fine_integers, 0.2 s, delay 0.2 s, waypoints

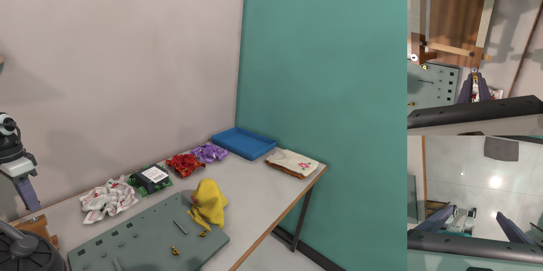R 416 -145 416, 0 0 -100, 0 -100 0, 128. L 30 736 184, 0 1 -100, -34 94 0, 14. Base. Head 49 24. Camera 131 69 609, 60 69 -41, 75 -66 0
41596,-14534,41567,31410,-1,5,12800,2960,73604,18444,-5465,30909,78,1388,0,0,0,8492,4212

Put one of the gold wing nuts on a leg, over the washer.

41588,-14629,41582,31409,0,1,12800,2593,73441,17837,-5277,31004,104,0,-29,-1,0,8487,4213
